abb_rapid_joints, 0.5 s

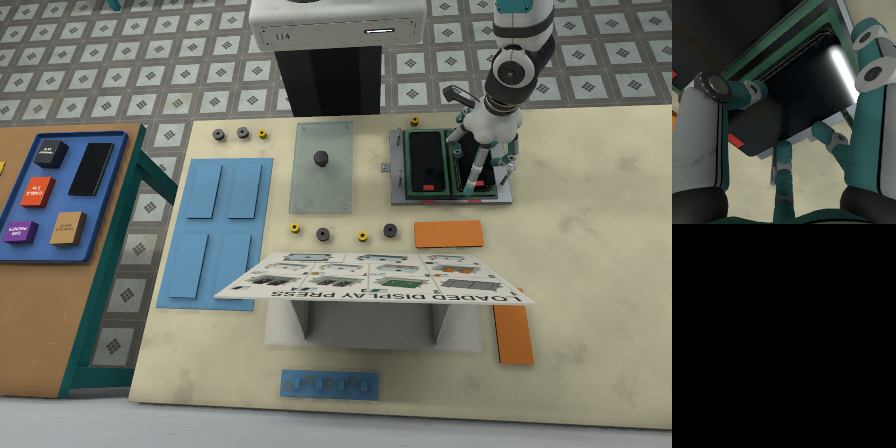R joints -55 35 123 0 22 -35, 302 348 58, 0 0 -100, 0 100 0, 62, tips 0 -39 146, 90 -29 145, 23 32 146, -23 32 146, -97 -32 142. Torso joints 780. Base. Camera 759 119 739, -39 -10 -92, -3 99 -10
MoveAbsJ [-55.0,35.4,123.0,0.1,21.7,-35.1], vmax, fine, tool0;
g_MoveTo 62.2;
Set_thumb [0.0,-38.7,146.3];
Set_index [89.6,-28.7,145.0];
Set_middle [22.7,31.8,146.0];
Set_ring [-22.9,32.3,146.1];
Set_little [-96.6,-31.8,142.1];
Set_torso [780.0];
Set_base [0.0,0.0,0.0];

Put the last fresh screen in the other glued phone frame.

MoveAbsJ [-54.9,35.6,123.0,0.5,21.2,-35.7], vmax, fine, tool0;
g_MoveTo 47.4;
Set_thumb [0.0,-33.4,144.9];
Set_index [89.3,-28.5,145.1];
Set_middle [20.5,27.9,144.8];
Set_ring [-20.4,28.2,144.8];
Set_little [-99.4,-33.1,140.4];
Set_base [0.0,0.1,0.0];
